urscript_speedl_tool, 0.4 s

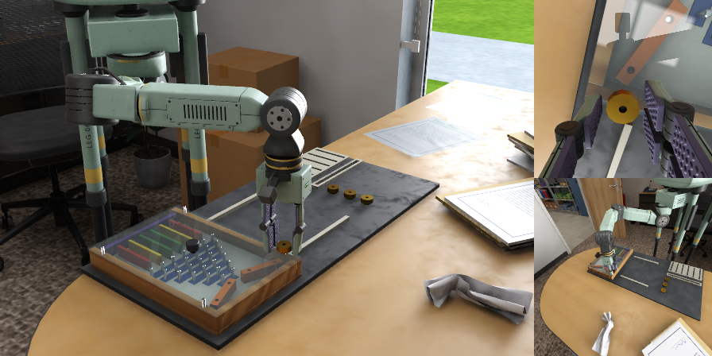R 23 590 1016, 0 100 0, -92 0 40, 36. Base. Camera 668, -1 42 91, 100 1 0

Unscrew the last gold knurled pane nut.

speedl(in_tool([0.001, 0.001, 0.000, 0.00, 0.00, -0.01]), a=5)
rq_move(215)
set_base([0.000, 0.000, 0.000])
